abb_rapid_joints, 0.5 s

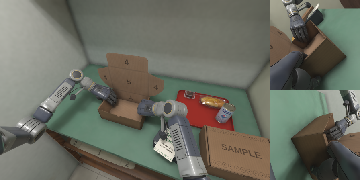R joints 21 50 -59 71 75 -62 -91, 577 18 852, 51 20 -84, -32 95 4, 1, tips 14 41 123, 20 57 124, 4 56 126, -12 55 122, -27 55 109. L joints 50 46 -48 70 78 -87 -84, 537 244 841, 20 -13 -97, -15 98 -16, 18, tips 16 -38 123, 21 -71 125, 4 -71 125, -13 -70 122, -27 -69 110. Torso joints 547. Base. Camera 216 -168 1411, 60 41 -69, 51 -86 -6
T_ROB_R: MoveAbsJ [20.6,50.2,-58.8,70.6,75.2,-61.7,-91.2], vmax, fine, tool0;
T_ROB_R: g_MoveTo 0.6;
T_ROB_R: Set_thumb [14.4,40.7,123.0];
T_ROB_R: Set_index [20.0,57.0,124.3];
T_ROB_R: Set_middle [4.4,55.6,125.7];
T_ROB_R: Set_ring [-11.7,55.0,122.2];
T_ROB_R: Set_little [-27.3,55.4,109.0];
T_ROB_L: MoveAbsJ [49.5,45.6,-48.0,70.2,78.0,-86.9,-84.1], vmax, fine, tool0;
T_ROB_L: g_MoveTo 17.7;
T_ROB_L: Set_thumb [15.5,-38.3,122.9];
T_ROB_L: Set_index [20.9,-71.4,124.7];
T_ROB_L: Set_middle [4.1,-70.6,125.4];
T_ROB_L: Set_ring [-13.0,-69.9,121.7];
T_ROB_L: Set_little [-27.3,-69.0,109.7];
Set_torso [546.8];
Set_base [0.0,0.0,0.0];

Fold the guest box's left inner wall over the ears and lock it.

T_ROB_R: MoveAbsJ [20.6,50.0,-58.8,70.5,75.2,-61.6,-91.5], vmax, fine, tool0;
T_ROB_R: g_MoveTo 0.0;
T_ROB_R: Set_thumb [13.6,59.3,115.1];
T_ROB_R: Set_index [20.2,47.2,120.4];
T_ROB_R: Set_middle [4.1,48.8,122.6];
T_ROB_R: Set_ring [-12.2,53.4,121.5];
T_ROB_R: Set_little [-27.1,54.7,108.9];
T_ROB_L: MoveAbsJ [49.5,45.6,-47.9,70.2,78.1,-86.9,-84.0], vmax, fine, tool0;
T_ROB_L: g_MoveTo 0.0;
T_ROB_L: Set_thumb [20.3,-75.1,103.1];
T_ROB_L: Set_index [20.3,-50.7,119.5];
T_ROB_L: Set_middle [4.6,-54.9,120.4];
T_ROB_L: Set_ring [-12.3,-60.7,119.8];
T_ROB_L: Set_little [-27.2,-66.0,108.7];
